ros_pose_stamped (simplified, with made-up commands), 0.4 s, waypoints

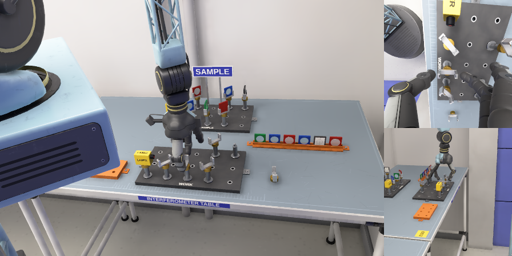R 435 371 102, 2 3 -100, 63 78 3, 57, tips 0 -42 176, 30 102 173, 0 39 178, -30 103 173. Base. Camera 131 -454 737, 33 79 -52, 90 -43 -10
pose: {position: {x: 0.4346, y: 0.3713, z: 0.1019}, orientation: {x: 0.333, y: 0.943, z: 0.016, w: 0.004}}
gripper: {position: 0.0574}
thumb: {thumb_x: 0.0000, thumb_y: -0.0415, thumb_z: 0.1759}
index: {index_x: 0.0303, index_y: 0.1021, index_z: 0.1728}
middle: {middle_x: 0.0000, middle_y: 0.0392, middle_z: 0.1781}
ring: {ring_x: -0.0303, ring_y: 0.1035, ring_z: 0.1726}
base: {forward: 0.0000, left: 0.0000, turn_left: 0.000}

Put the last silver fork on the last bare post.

pose: {position: {x: 0.4497, y: 0.3622, z: 0.1410}, orientation: {x: 0.333, y: 0.943, z: 0.016, w: 0.003}}
gripper: {position: 0.0677}
thumb: {thumb_x: 0.0000, thumb_y: -0.0468, thumb_z: 0.1759}
index: {index_x: 0.0303, index_y: 0.1238, index_z: 0.1575}
middle: {middle_x: 0.0000, middle_y: 0.0449, middle_z: 0.1780}
ring: {ring_x: -0.0303, ring_y: 0.1232, ring_z: 0.1582}
base: {forward: 0.0002, left: 0.0000, turn_left: 0.000}
